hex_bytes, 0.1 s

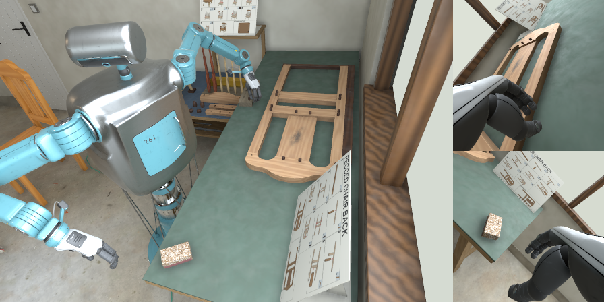R -457 729 419, 0 100 1, 97 0 -25, 64, tips 15 7 124, 21 86 125, 5 86 125. L 44 811 1348, 0 100 0, -54 0 84, 20, tips 15 -29 124, 24 -64 125, 7 -65 125. Base. Camera 896, -8 65 75, 99 13 0

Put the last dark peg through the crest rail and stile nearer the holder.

80080080080080080054280080080080080080080080080079C93080A8158027E5CA8800800800800800800800800800800800800
